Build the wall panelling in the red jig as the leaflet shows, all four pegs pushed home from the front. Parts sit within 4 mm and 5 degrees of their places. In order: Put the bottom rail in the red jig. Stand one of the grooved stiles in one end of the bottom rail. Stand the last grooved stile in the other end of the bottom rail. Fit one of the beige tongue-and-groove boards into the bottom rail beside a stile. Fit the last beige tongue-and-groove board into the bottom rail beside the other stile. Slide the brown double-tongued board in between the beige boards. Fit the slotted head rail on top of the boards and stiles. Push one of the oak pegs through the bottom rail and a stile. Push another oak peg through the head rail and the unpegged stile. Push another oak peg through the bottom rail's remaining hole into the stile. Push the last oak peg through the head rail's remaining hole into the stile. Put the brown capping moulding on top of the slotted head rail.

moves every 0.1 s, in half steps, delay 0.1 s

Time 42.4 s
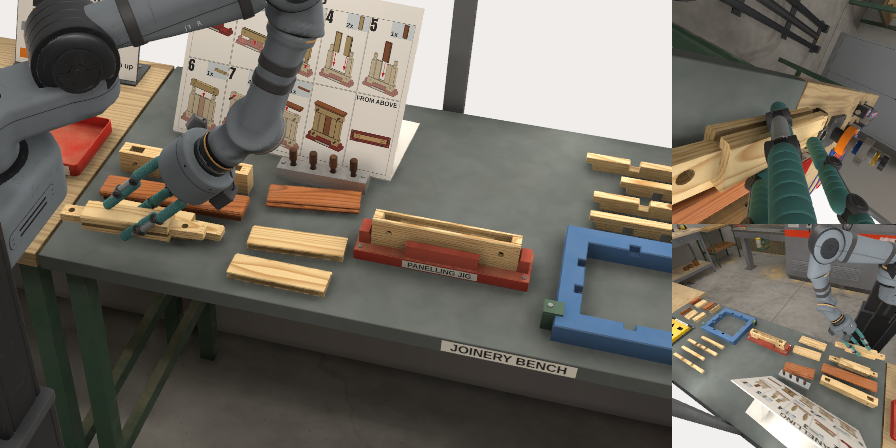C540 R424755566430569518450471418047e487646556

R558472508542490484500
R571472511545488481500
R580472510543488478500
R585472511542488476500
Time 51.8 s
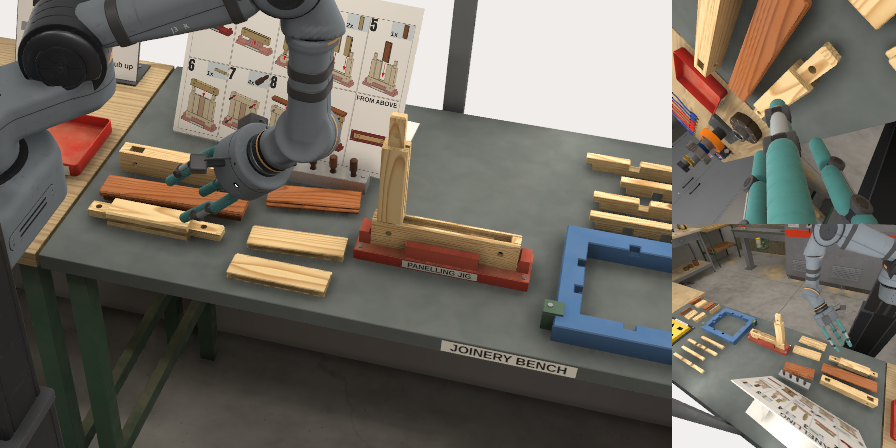C540 R442750572434567533565573481053e485643550

R458528545487482505500
R479520532491490502500
R492510517498496502500
hold
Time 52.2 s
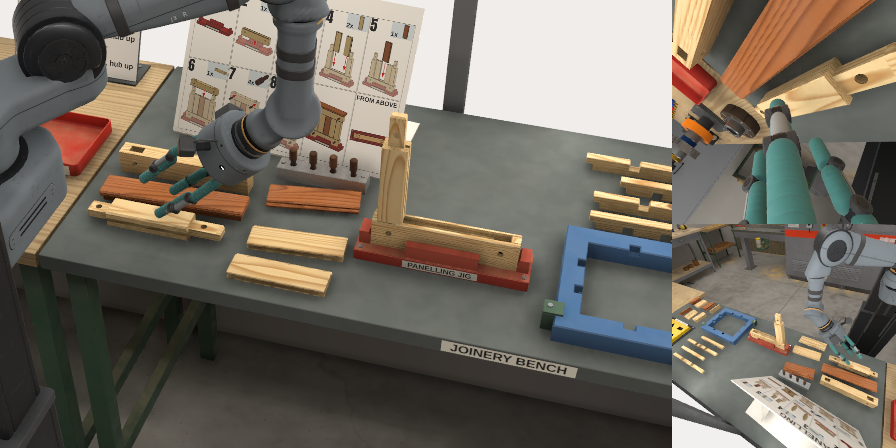C540 R434756581428567519564574482053e481648564

hold
hold
hold
R489514504
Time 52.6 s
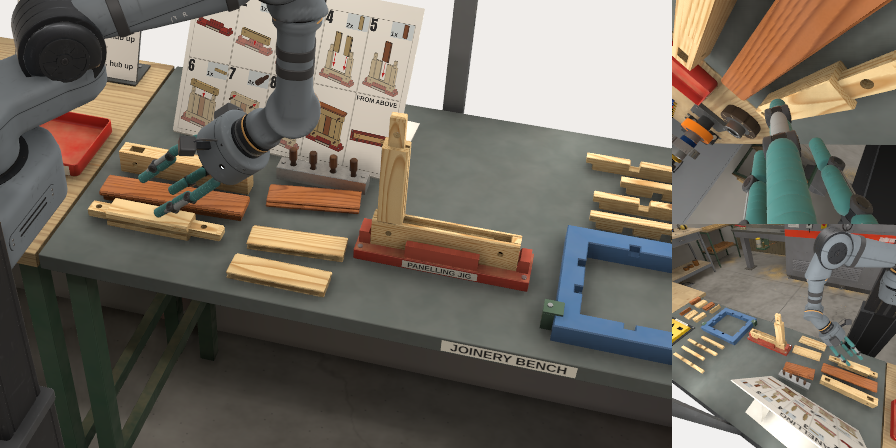C540 R434756581428567519564575483054e481648564

R478526506498498500500
R478532508
R482532507
R489532502
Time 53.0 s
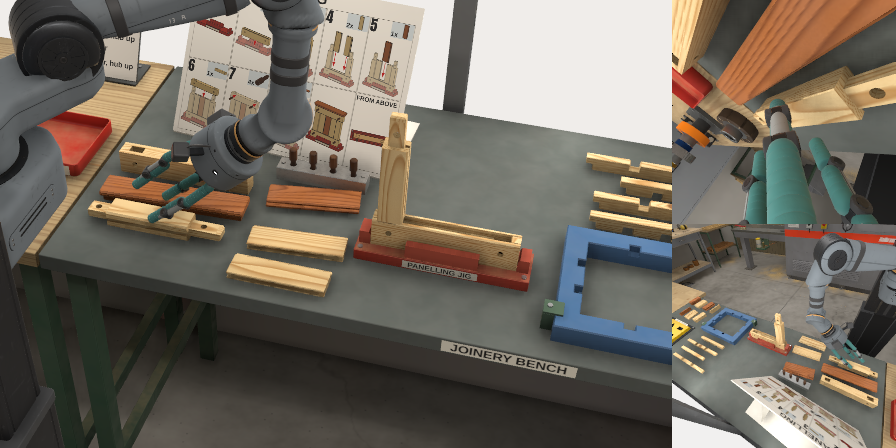C540 R430762582428567518564575483053e481654567

R494530501
R494528501
R494524501
R498516502
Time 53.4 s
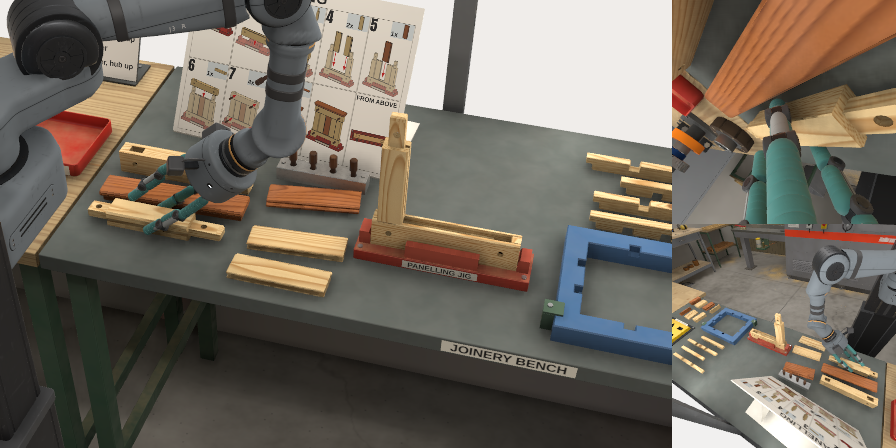C540 R428767582428567518564575483053e481659568

hold
R500500500500500500500
R500500500500500500492
hold
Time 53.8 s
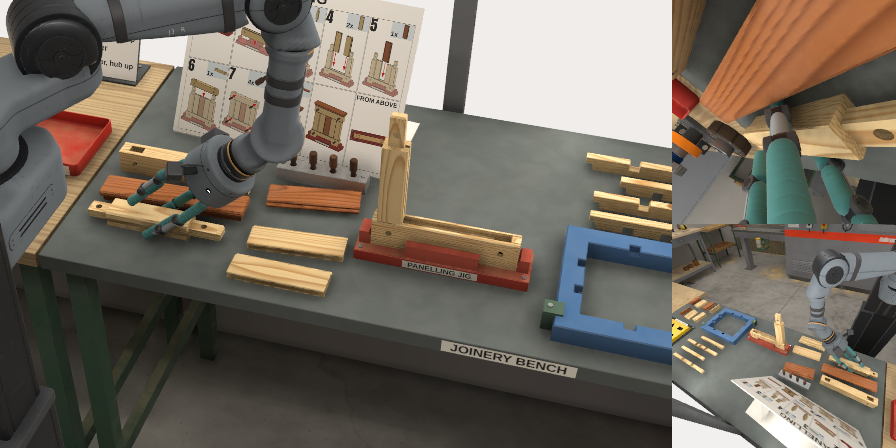C540 R428769583428567518564575483053e481661568

hold
R500500500
R500498500
R500480500
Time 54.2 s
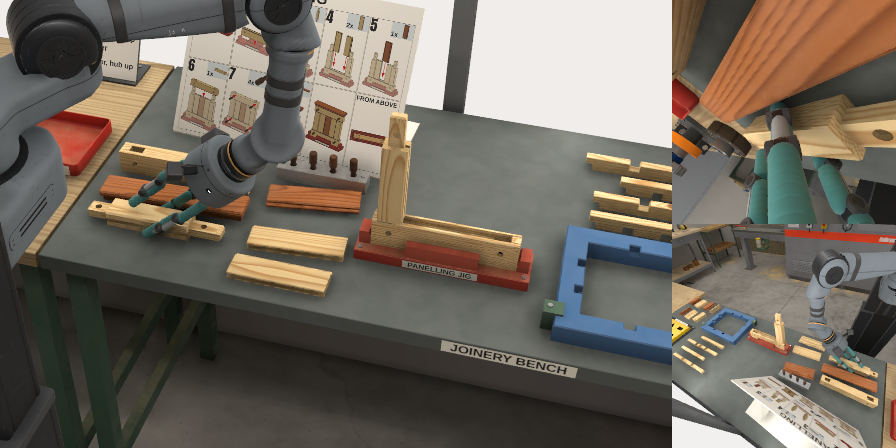C540 R428769583428567518564575483048e481661568

R500460498
R496448489
R491446474
R486462448
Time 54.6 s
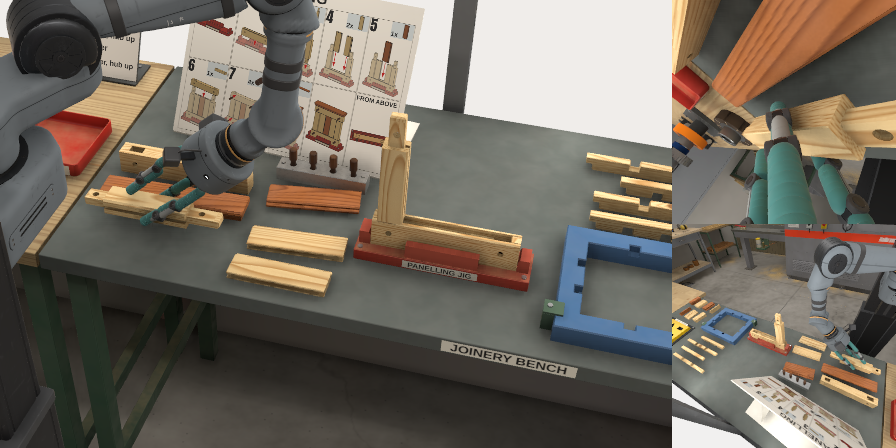C540 R428760581428567518565574483048e480653567

R481484425
R476496416
R476498416e536508424
R479500432e527508436
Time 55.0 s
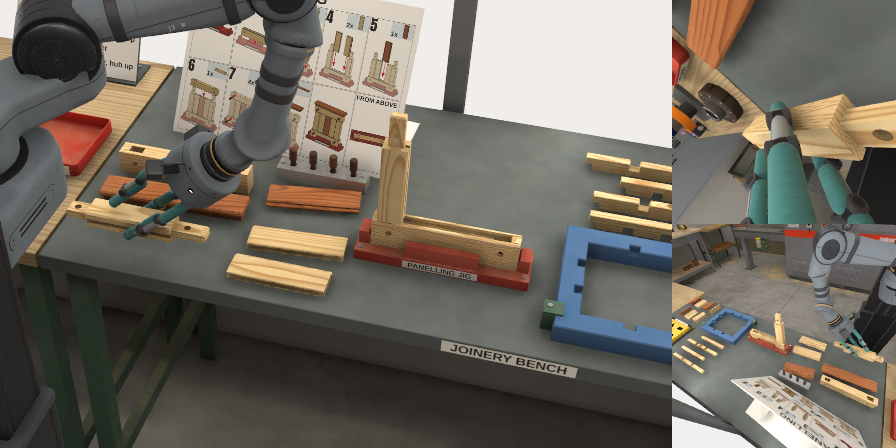C540 R423757565428567519565574483048e484649554

R486500450e516510452
R493502474
R498502491
hold
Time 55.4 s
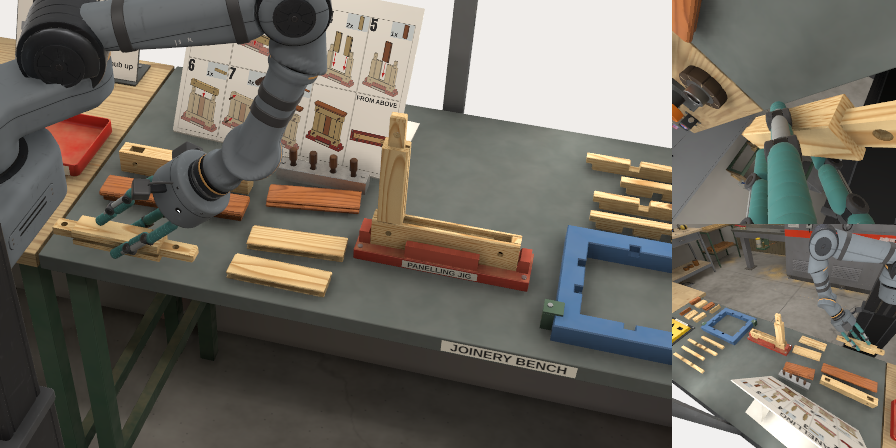C540 R421757556428567519564575483048e489650542

R500500500
hold
hold
B500495500
B500486500
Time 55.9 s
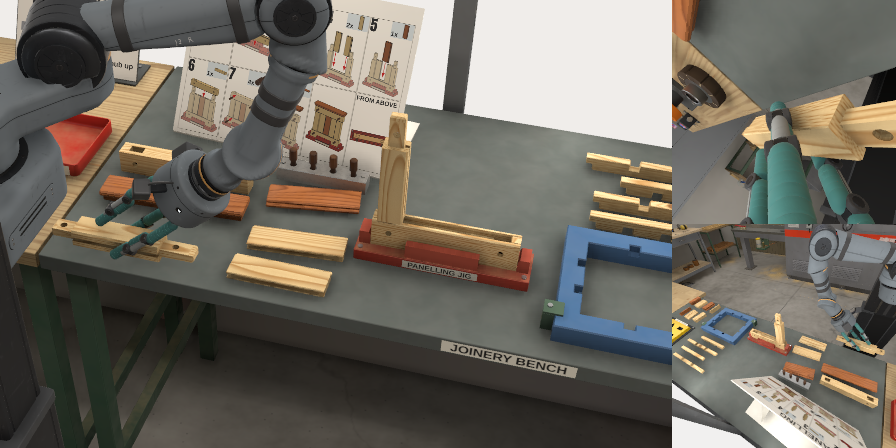C540 R421757556428567518564575483048e489650543

B500475500
B500466500
B500458500
B500450500
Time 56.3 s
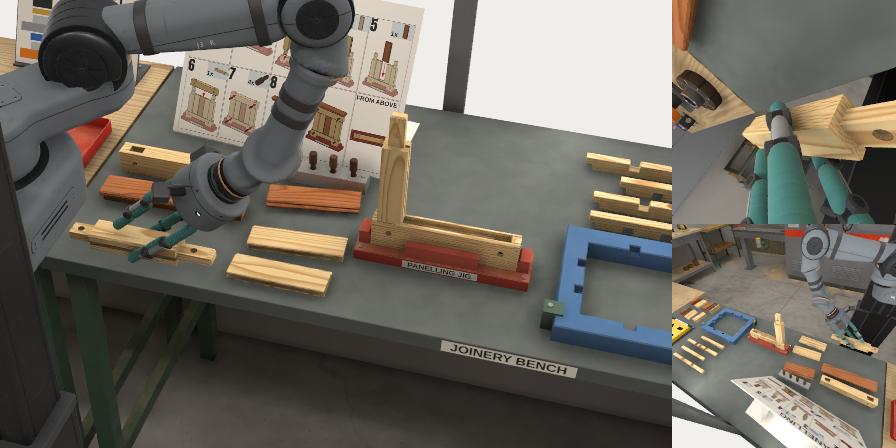C540 R430757554428567518564574483048e498650540

B500444501
B500439501
B500435500
B500433500
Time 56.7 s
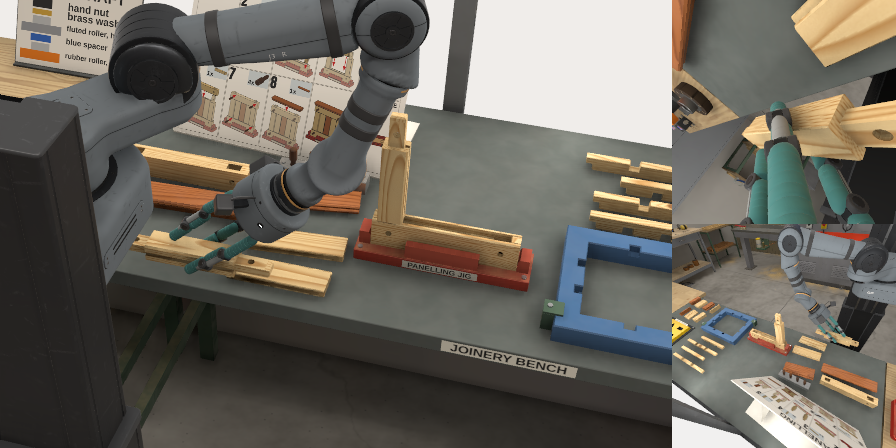C540 R453757547428567518564575483048e521650534

B499433500
B499433500
B500435501
B500439501
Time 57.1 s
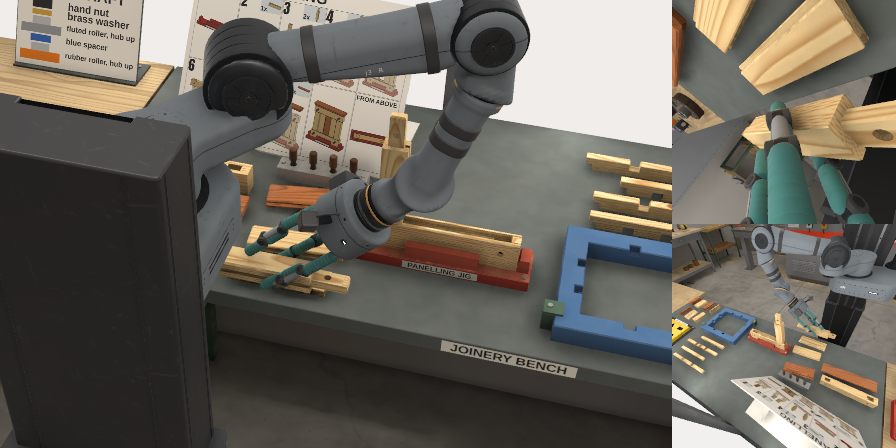C540 R482757539428567518564575483048e550650526

B500445500
B500451500
B500459500
B500467500
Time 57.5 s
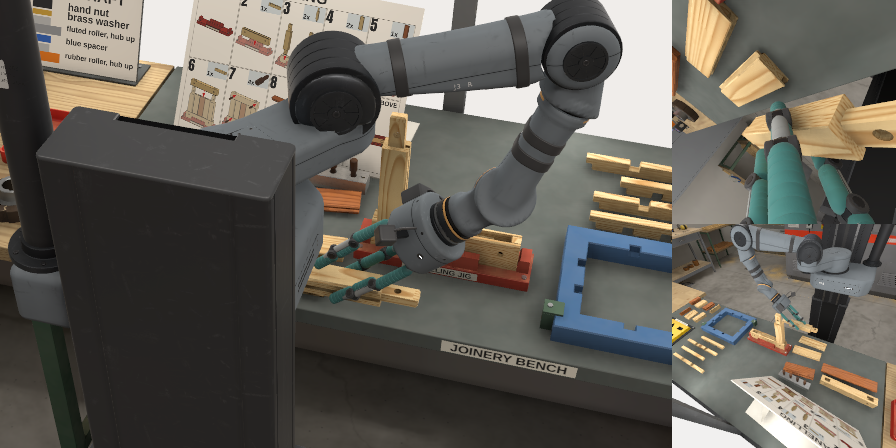C540 R506757533427566518564575483048e574650520

B500476500
B500486500
hold
hold
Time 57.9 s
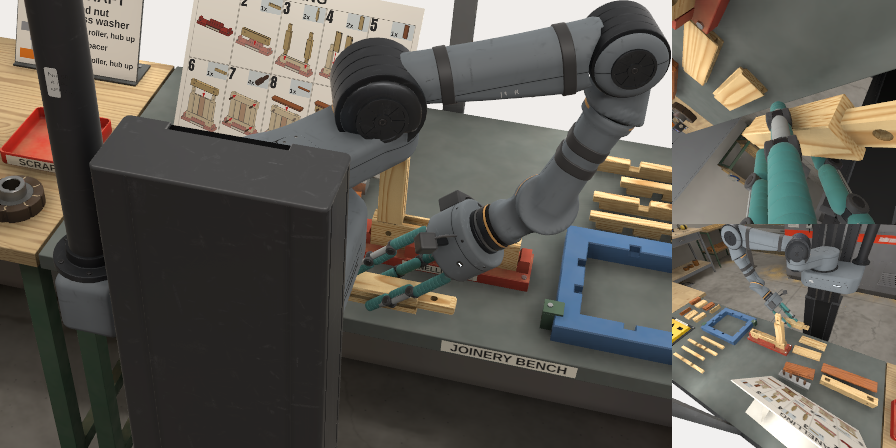C540 R517757530427566518564575483048e585650517

hold
hold
hold
hold
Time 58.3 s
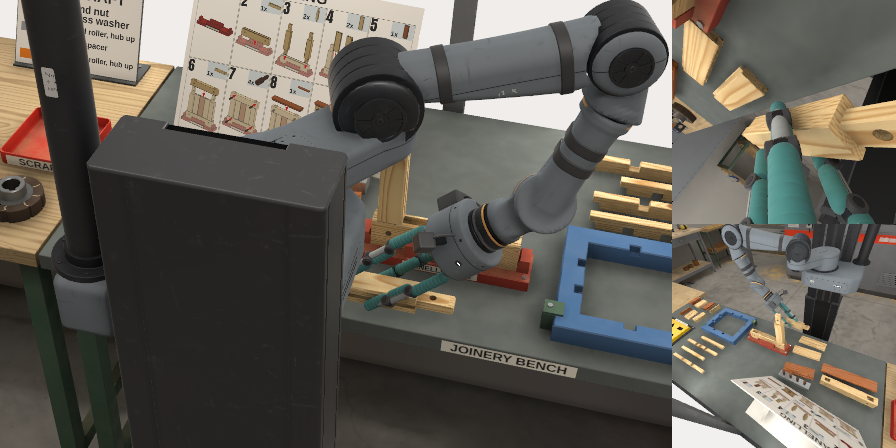C540 R516757530428567518564575483048e584650517

hold
R498498491489502502500
R498494481477506503500
R503488484464508505500
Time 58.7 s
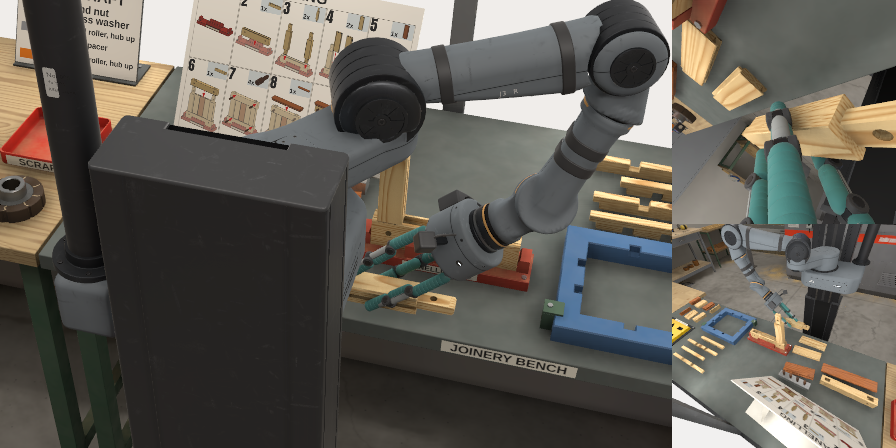C540 R516757529427567515563574478048e585649519

R508482491456510503500
R512478500451512500500
R514474509449512498500
R520474514450512496500
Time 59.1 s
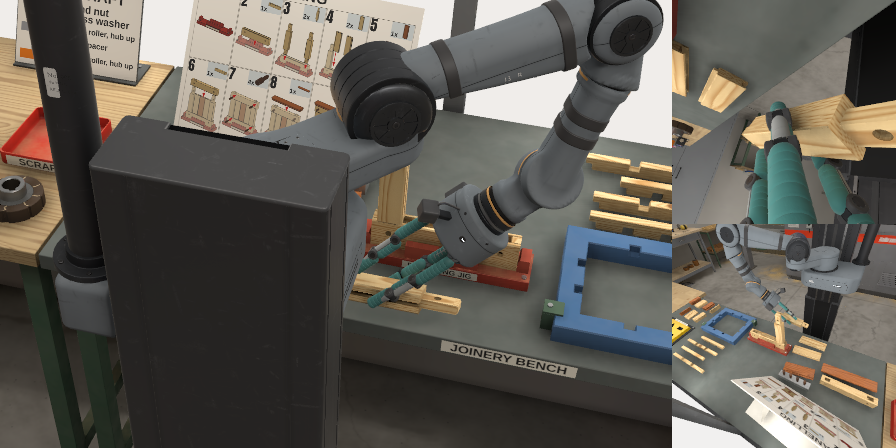C540 R518753527427568501560565453048e582644529

R521474519453514492500
R522474523453514488500
R525474526454514486500
R527474528455516483500
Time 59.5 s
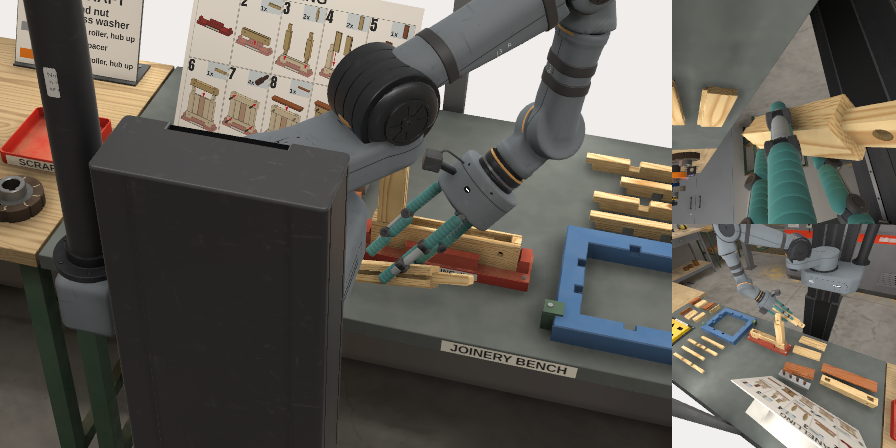C540 R523747531431570482558539428048e573637544

R527472530455516479500
R528472532456516477500
R530474533458516475500
R530474535461516472500
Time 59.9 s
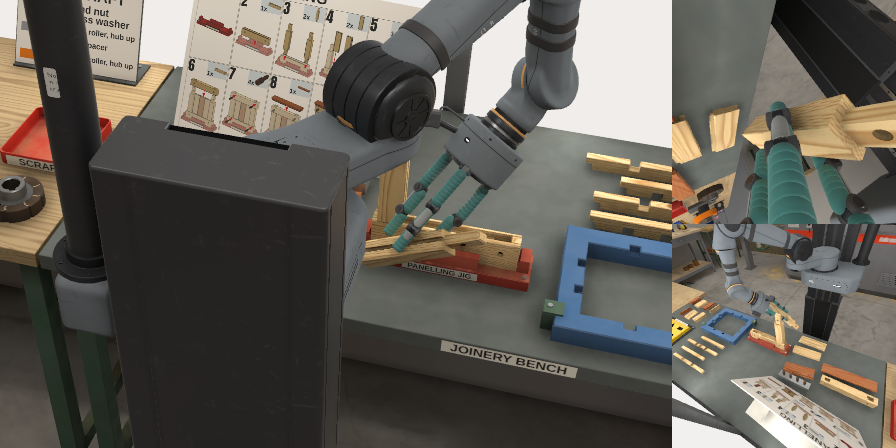C540 R529741538439571465552502415048e563631554

R531474537462516468500
R533476537464516466500
R535478540468516465500
R537478540471516463500
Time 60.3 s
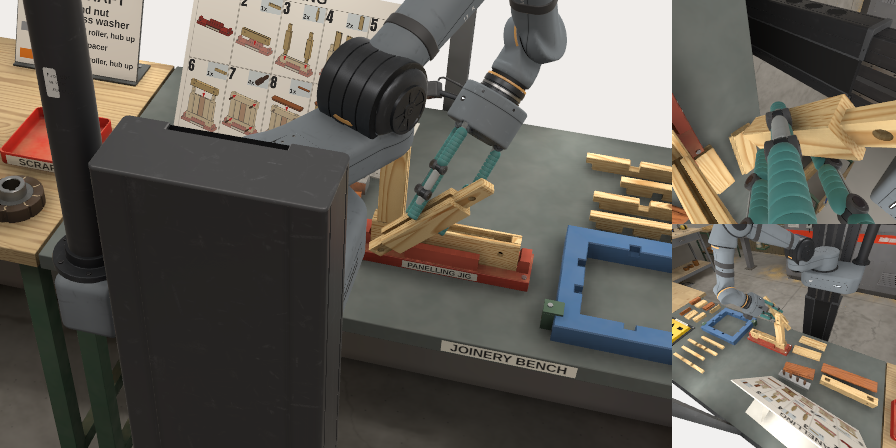C540 R537735547453572449535463414048e553630563

R536478542471516461500
R536482544474516458500
R539486547478516457500
R541490547482516458500
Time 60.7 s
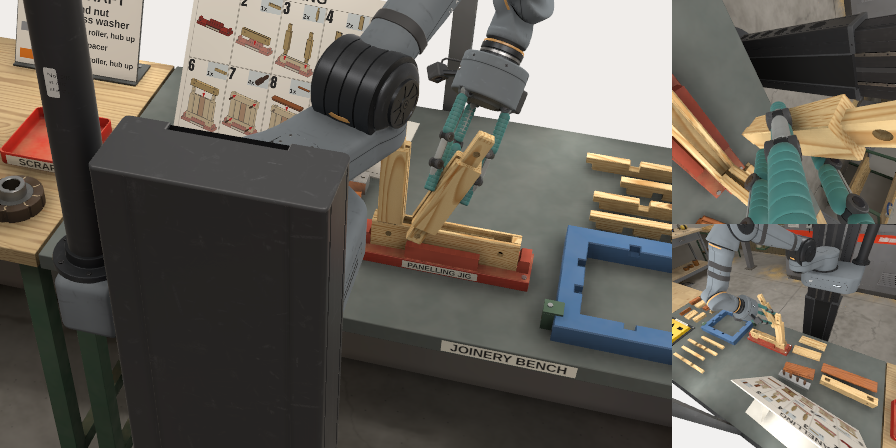C540 R545731555466573440513441420048e548631568

R540494545486516460500
R533500537490512469500
R525504526494508480500
R514504513498502489500
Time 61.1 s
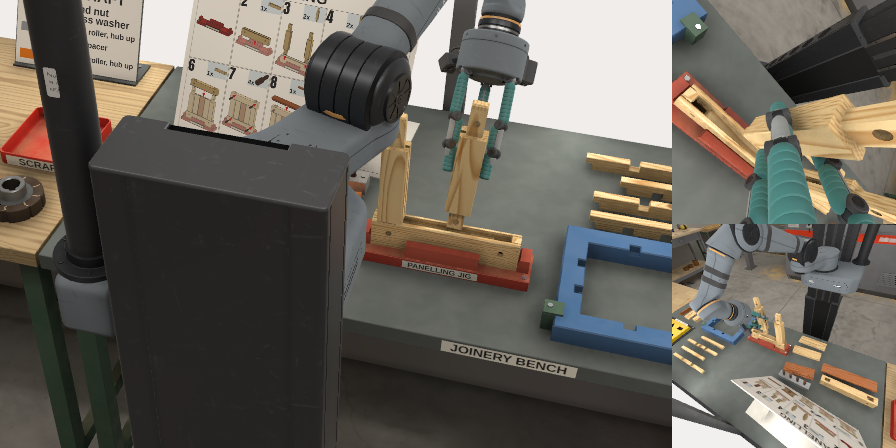C540 R553729565480574435485433428048e544636574

hold
hold
hold
hold
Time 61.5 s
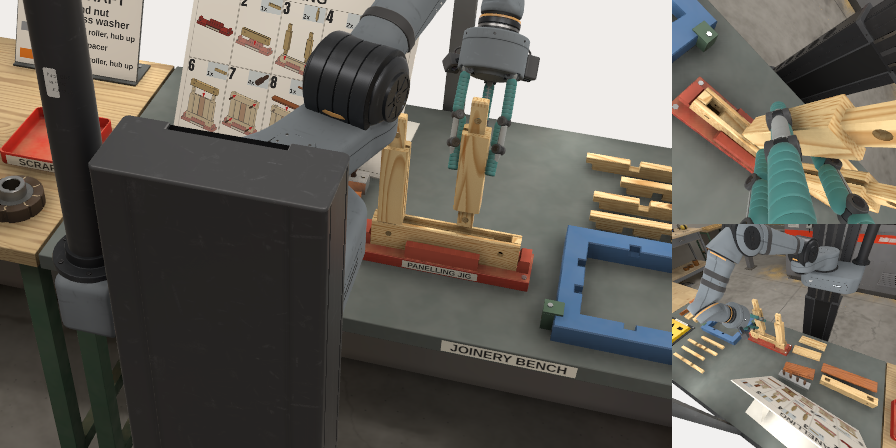C540 R555730567483574435481433428048e543638575

R520500494
R540500486
R553502480500502502500
R557502481
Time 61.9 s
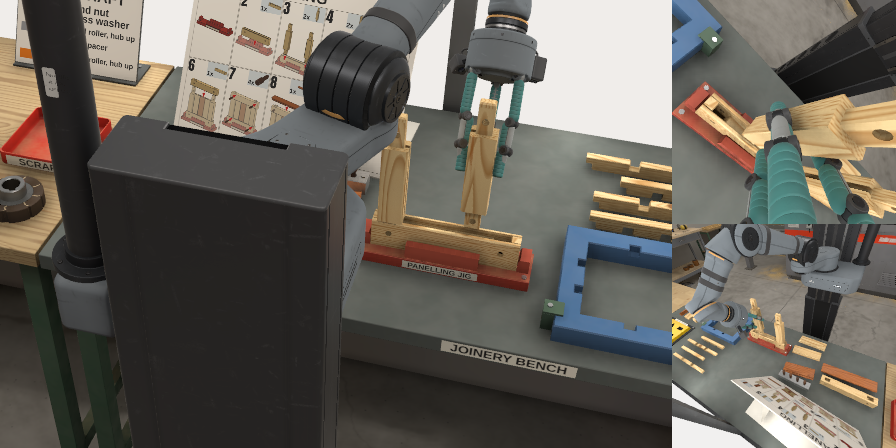C540 R559730565483574435481433428048e546639574

R548502485
R535502489498500500500
R518500493
hold
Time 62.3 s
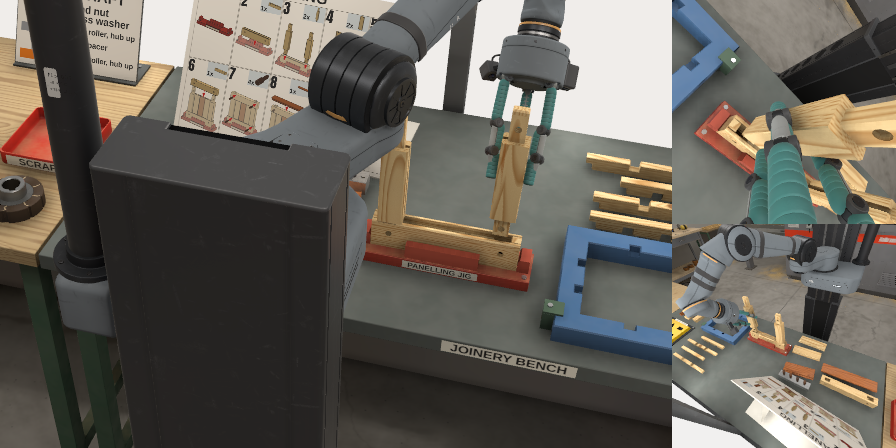C540 R570730562482573434481432429048e553644571

hold
hold
hold
hold
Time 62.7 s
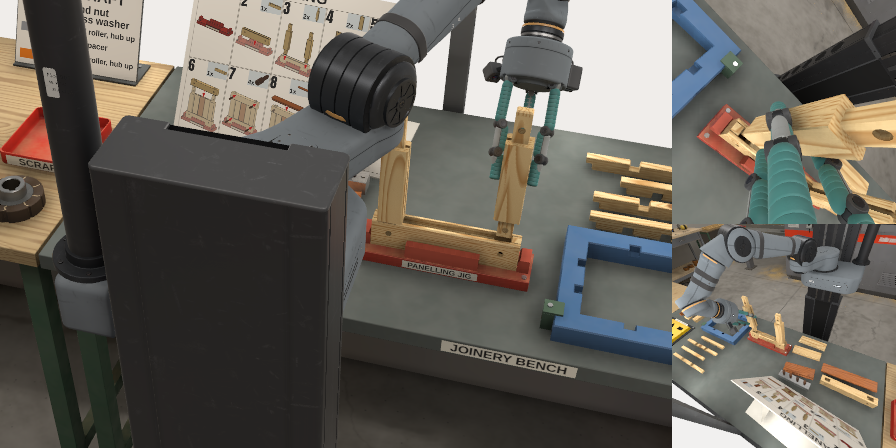C540 R570730562482573434481432429048e553644571

hold
R498498502
hold
R500500500
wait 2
R500504500
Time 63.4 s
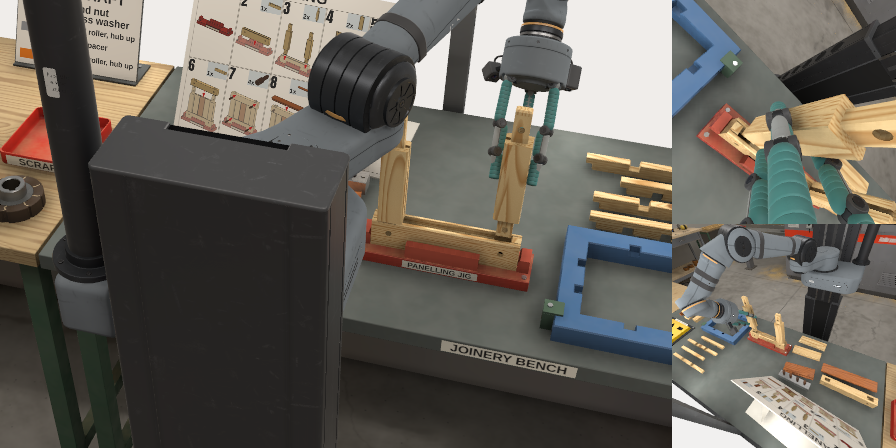C540 R570730562482573434481432429048e553644571

R500508500
R500510500
R500512500
R500512500
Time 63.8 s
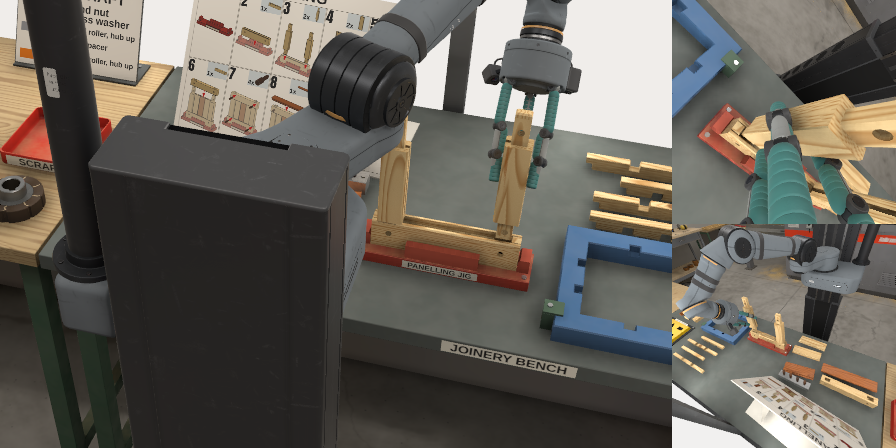C540 R570732562482573434481432429048e553645571

R500512500
R500510500
R500510500
R500510500
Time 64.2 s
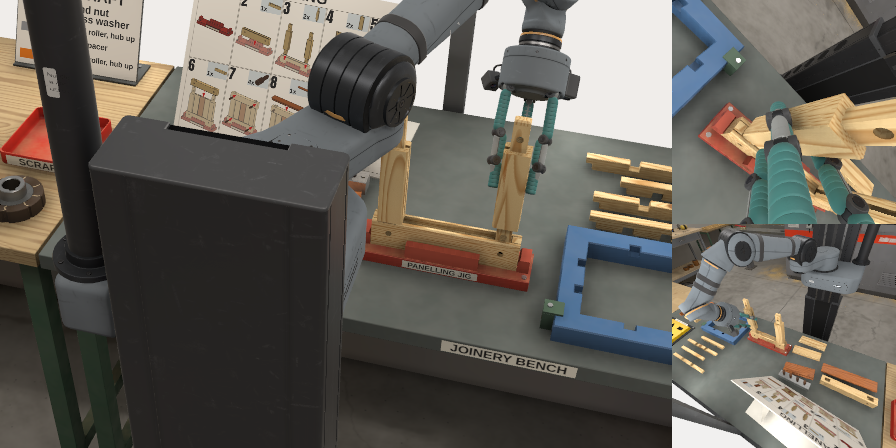C540 R570734562482573434481432429048e553647572

R500510500
R500512502
R500512502
R500510500
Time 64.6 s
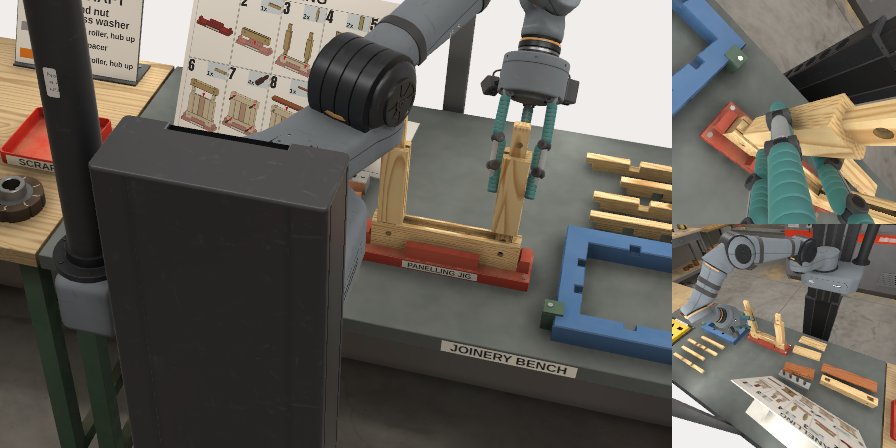C540 R569737562482573434481432429048e553649572

R500510500
R500510500
R500510500
R502510500502498498500
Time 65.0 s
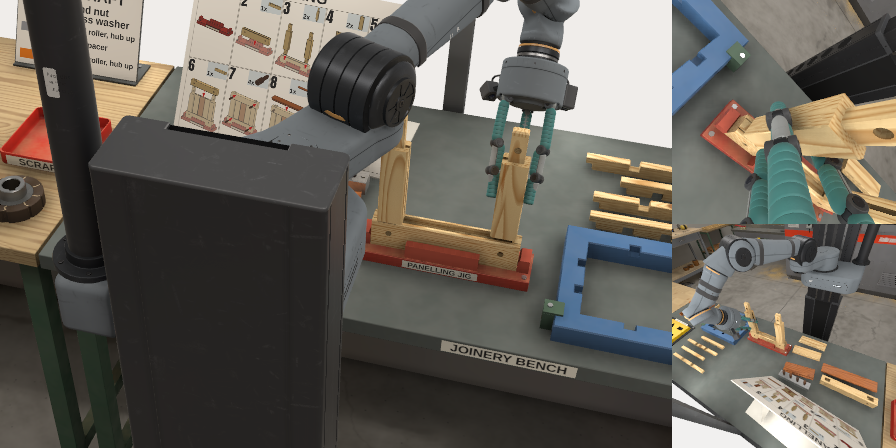C540 R569740562482573434481432429048e554651573

R500512500
R500510500500500500500
R500508500
hold
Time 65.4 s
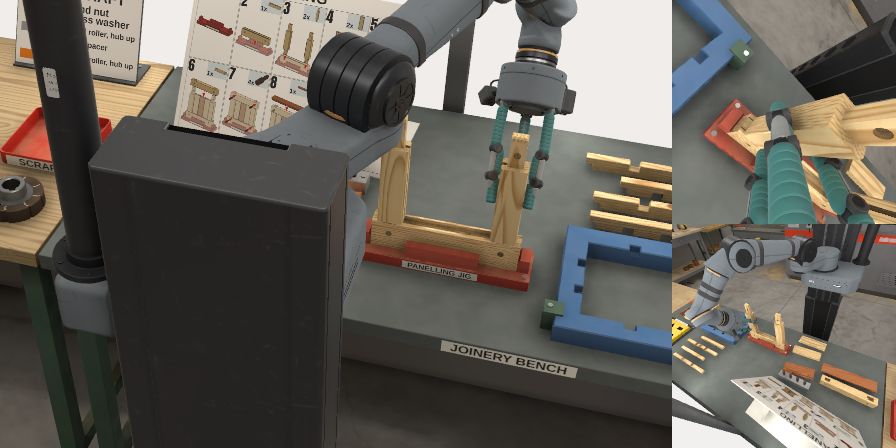C540 R570741562483574435481432429048e554651573

R500500500
hold
hold
hold
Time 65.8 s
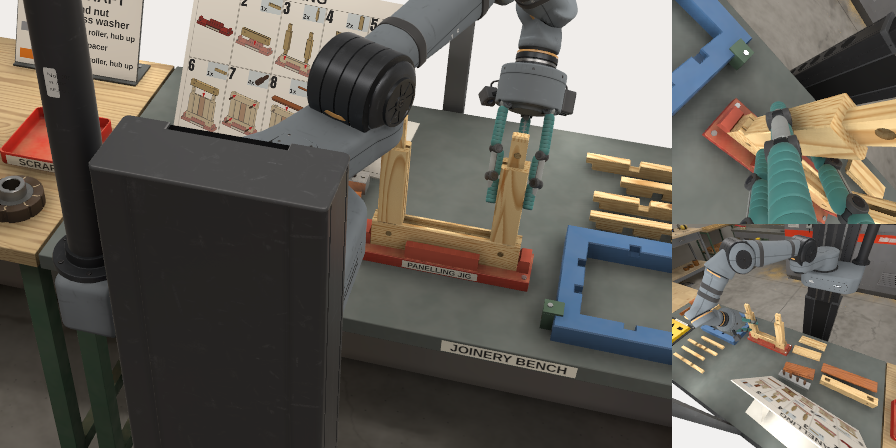C540 R570742562483574434481432429048e554652573

hold
hold
R500500500500500500512
hold
hold
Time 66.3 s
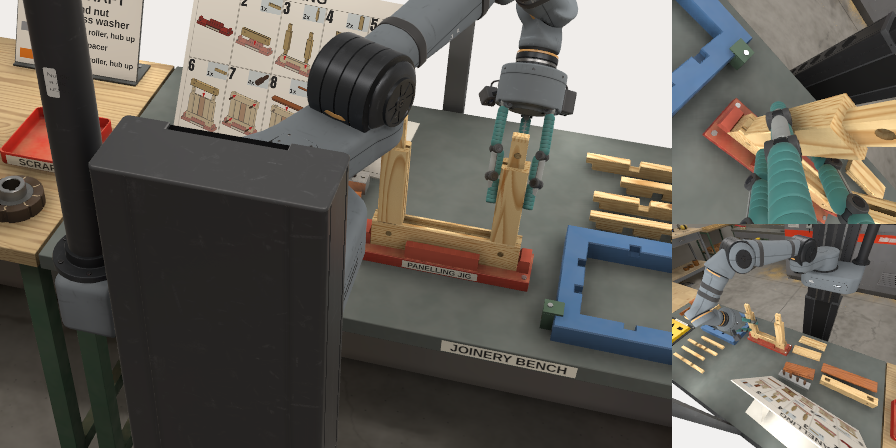C540 R570742562483574435481432429052e554651573

hold
hold
hold
hold
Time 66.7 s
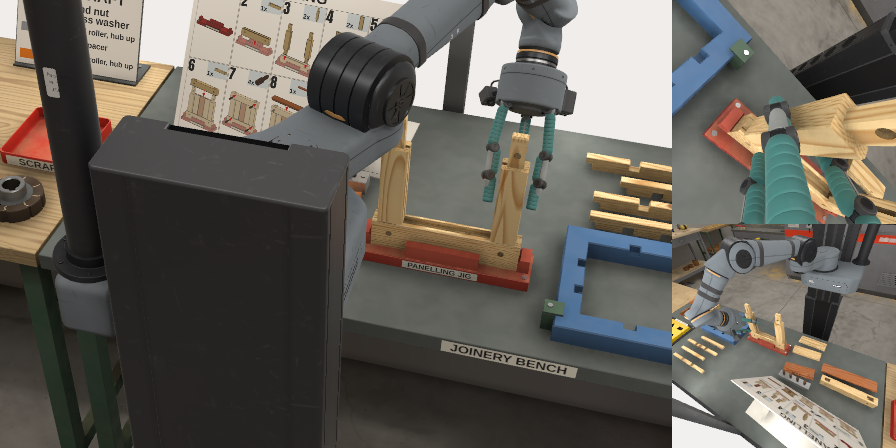C540 R570742562483574435481432429060e554651573

hold
hold
hold
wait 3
R502498502
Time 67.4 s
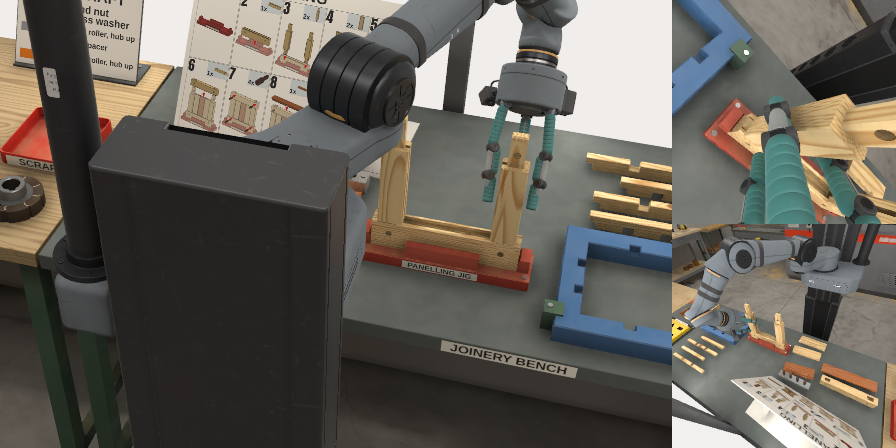C540 R570742562483574435481432429060e554651573

R503486513
R507470526
R509452535
R509438535
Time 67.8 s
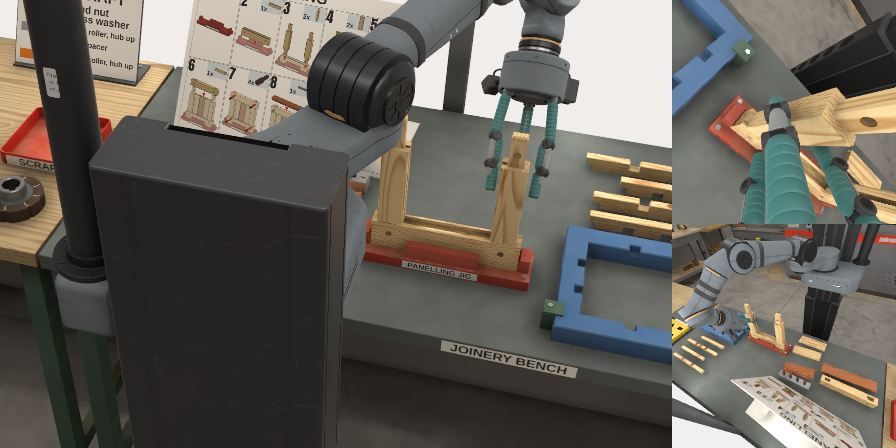C540 R571735567483574435481433429060e553652574

R505422524
R500412508
R500410500
R498418498
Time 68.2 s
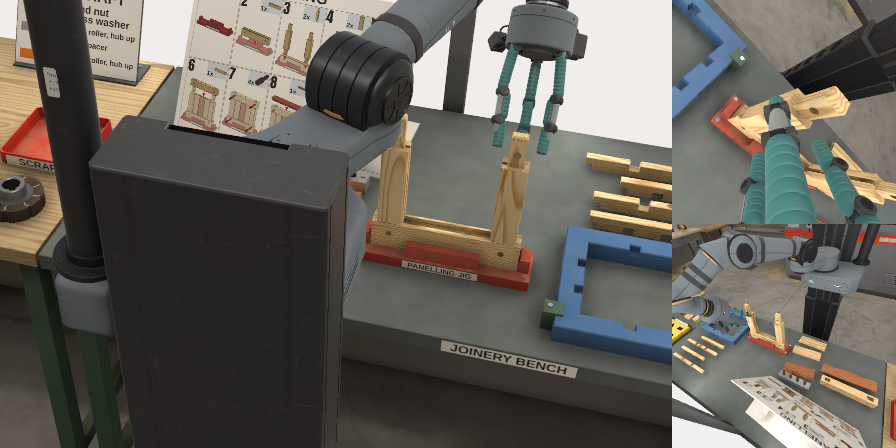C540 R572720570483574435481433428060e551647573

R498438498
R498460498
R498480498
hold
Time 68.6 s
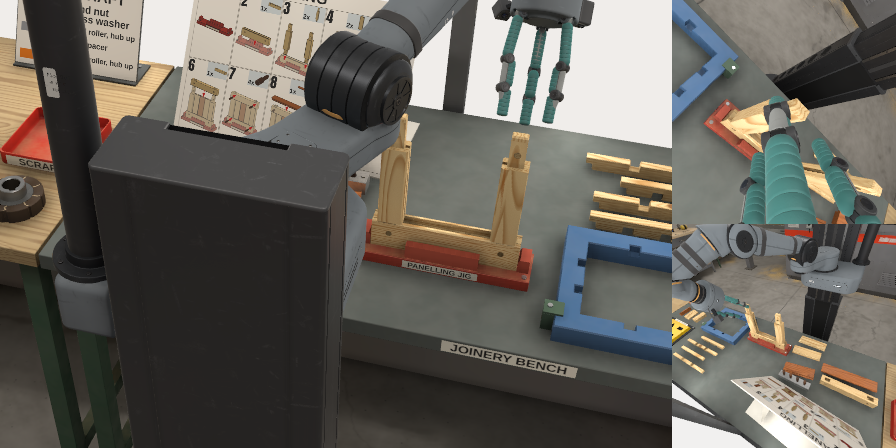C540 R572708570483574435481433428060e550640572

hold
hold
hold
B500506500
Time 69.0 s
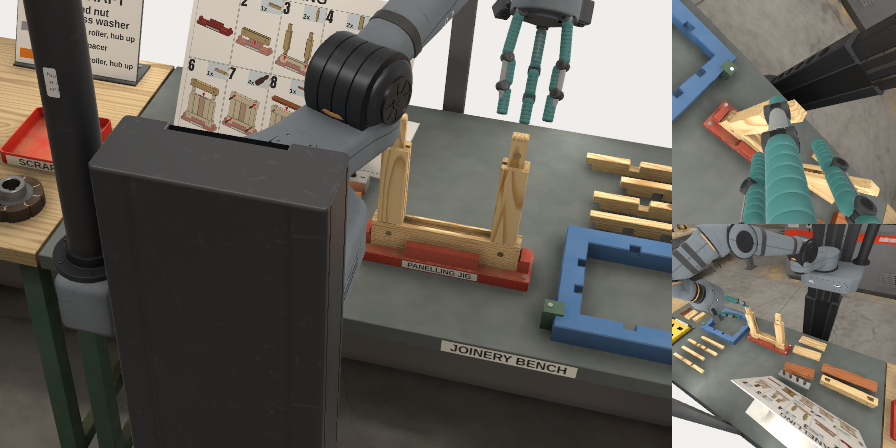C540 R572708570483574435481432429060e550641572

B500517500
B500529500
B500540500
B500549500
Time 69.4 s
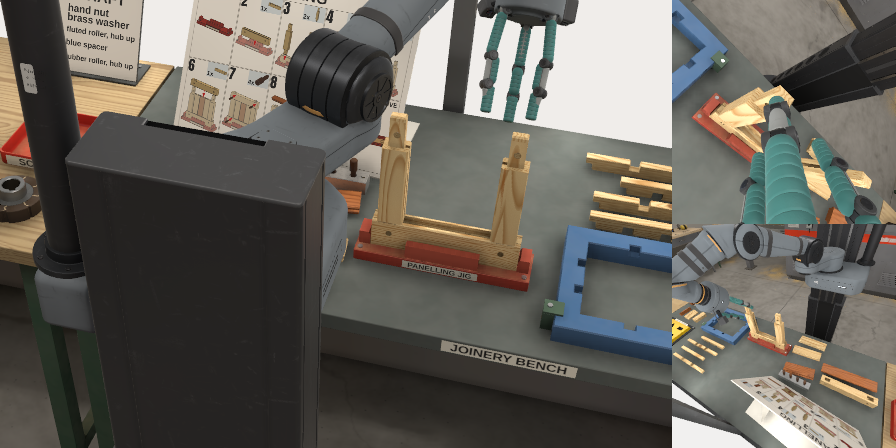C540 R561708573482574435481432429060e539641575

B500556500
B500561500
B501564500
B501564500
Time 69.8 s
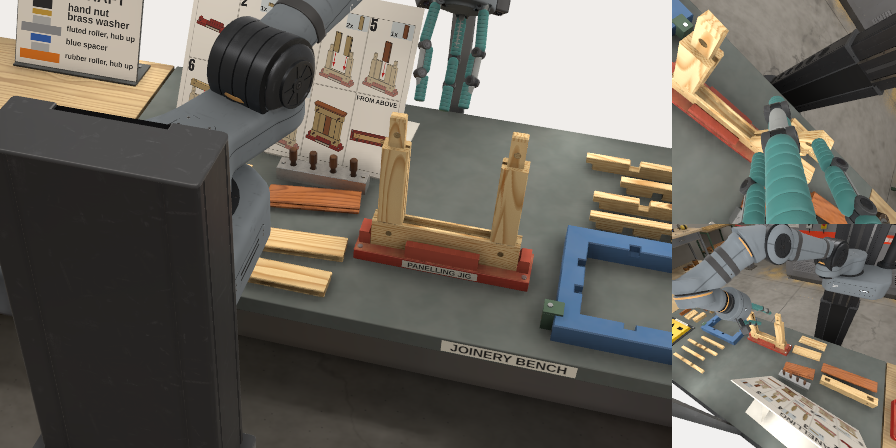C540 R539708579483574435481432429060e521641580

B500563500
B500558500
B500552500
B500544500
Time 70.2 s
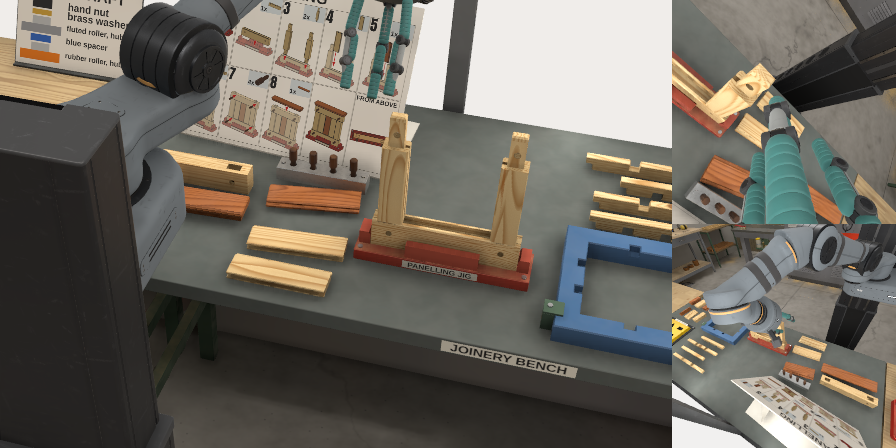C540 R512707586483574435481432429060e494641587

B500535500
B500524500
B500512500
hold
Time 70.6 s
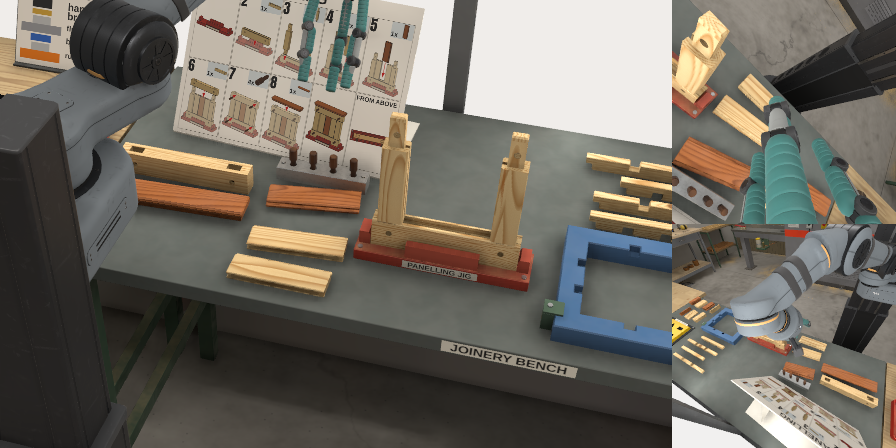C540 R499707590483574435481432429060e477641592

hold
hold
hold
hold
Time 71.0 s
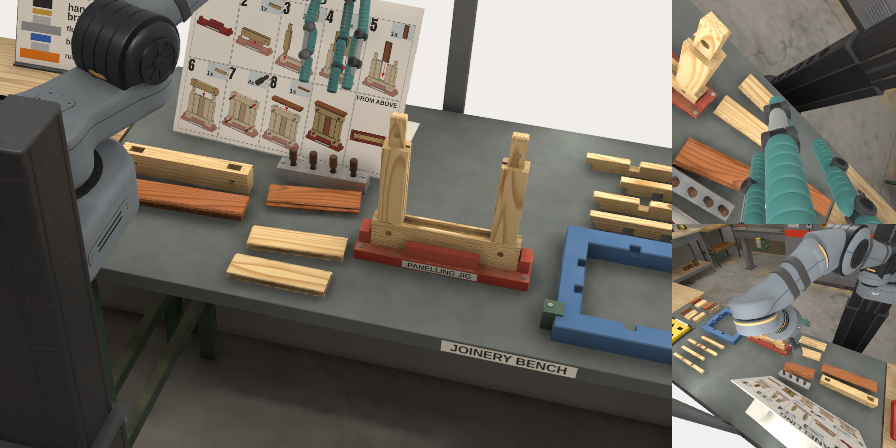C540 R500708589483574435481432429060e478641591

hold
hold
R498504498501488504516
R496508497500474508500
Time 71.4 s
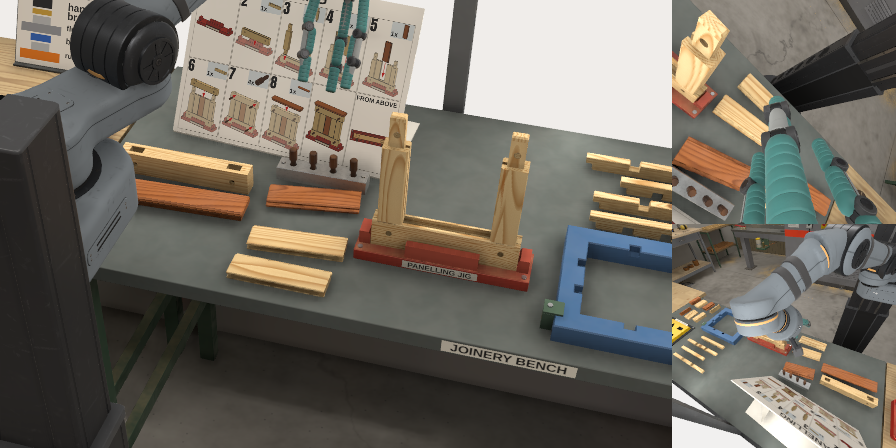C540 R500708589483574435482432428060e478641591

R493514494500462510500
R489522492500454512500
R486528489499450514500
R484530489499448516500
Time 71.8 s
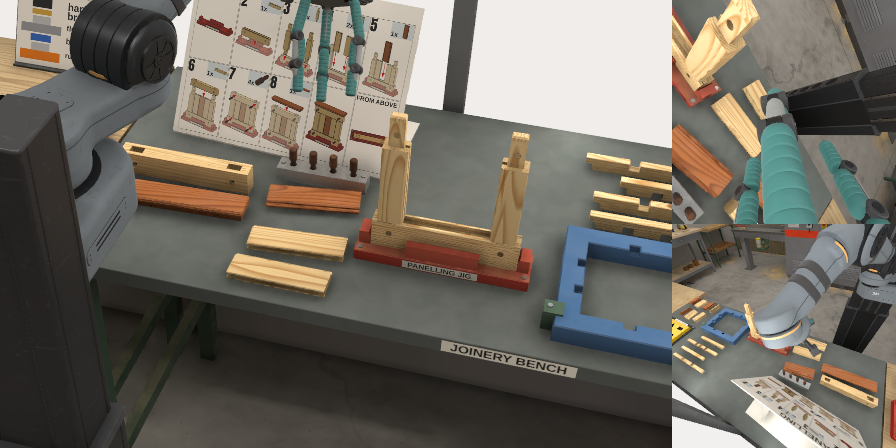C540 R498712588497572431511432428076e472635592

R484532489499448516500
R484534489497448514500
R484536487495448513500
R484536489495450515500
